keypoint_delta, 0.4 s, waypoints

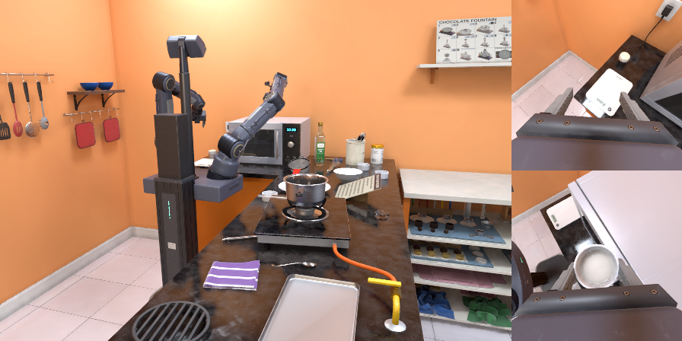R 66 198 2399, -37 87 34, 69 1 72, 73. L -387 283 2381, -21 71 68, 96 0 29, 88. Base. Camera 1430, 0 24 97, 100 1 0

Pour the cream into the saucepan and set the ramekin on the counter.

R501500500503500504495500496 L500500500500500500500500500 B485486421
